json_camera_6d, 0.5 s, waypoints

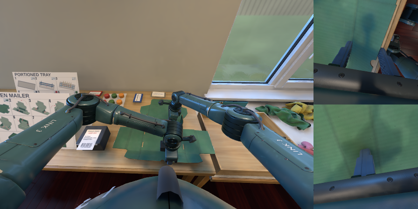R 82 110 723, -17 72 68, 6 -68 73, 0. L 61 242 523, 2 71 70, -6 70 -71, 56. Base. Camera 574, 0 -75 -66
{"right": {"position": [0.082, 0.110, 0.723], "rotation": [-0.984, -0.165, -0.068, 0.063, -0.677, 0.733], "gripper": 0.000}, "left": {"position": [0.061, 0.242, 0.523], "rotation": [0.998, 0.033, -0.057, -0.064, 0.704, -0.708], "gripper": 0.056}, "base": [0.000, 0.000, 0.000]}

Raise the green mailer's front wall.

{"right": {"position": [0.083, 0.127, 0.729], "rotation": [-0.984, -0.165, -0.061, 0.063, -0.656, 0.752], "gripper": 0.000}, "left": {"position": [0.064, 0.178, 0.560], "rotation": [0.998, 0.031, -0.052, -0.056, 0.803, -0.594], "gripper": 0.054}, "base": [0.000, 0.000, 0.000]}
